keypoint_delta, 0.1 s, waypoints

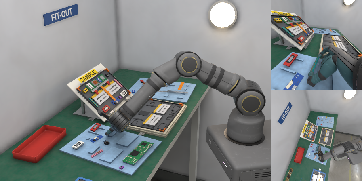R -118 736 1244, -52 76 38, 59 0 81, 35, tips 13 7 95, 13 71 95, 5 37 53. Base. Camera 764, -1 41 91, 100 3 0

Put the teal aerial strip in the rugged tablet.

R509519485489467543476467516t500505500i501494499m500499501 B500499500
